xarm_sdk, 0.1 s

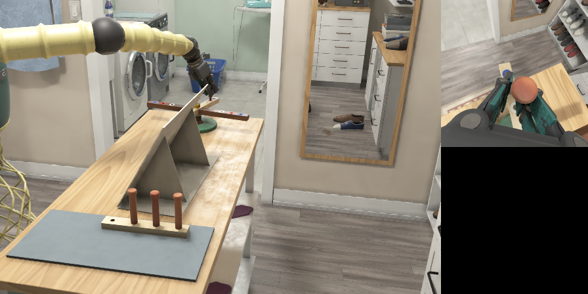R 878 420 117, 40 32 -86, 63 -78 0, 17. Camera 891 -1576 715, 2 92 -40, 100 -1 1
arm.set_servo_cartesian([878.5, 420.3, 116.9, 179.9, -30.7, 38.8])
arm.set_gripper_position(126)

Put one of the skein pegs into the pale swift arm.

arm.set_servo_cartesian([879.7, 420.7, 121.4, 179.9, -30.3, 38.8])
arm.set_gripper_position(0)
